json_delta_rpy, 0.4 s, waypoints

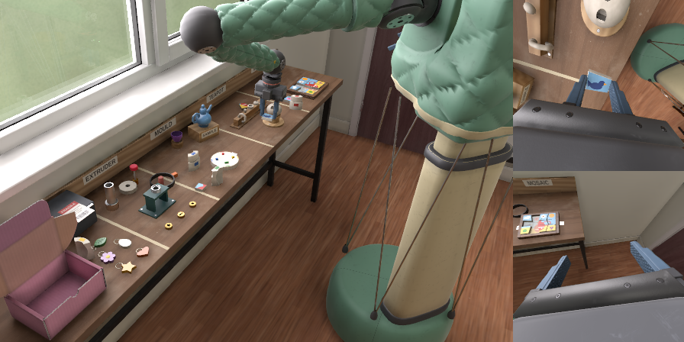R 659 -283 233, 74 34 -59, 56 -79 25, 110. L 424 444 96, 0 3 -100, -70 -71 -2, 41. Base. Camera -1008 1115 927, 75 -33 -57, -38 -93 4

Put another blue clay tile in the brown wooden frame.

{"right": {"position": {"x": -0.2, "y": -0.1, "z": 0.0}, "rotation": {"roll": 0.1, "pitch": -0.1, "yaw": 0.0}}, "left": {"position": {"x": 107.7, "y": -106.6, "z": 25.5}, "rotation": {"roll": 0.4, "pitch": -1.0, "yaw": 25.1}, "grip": 0.34}}
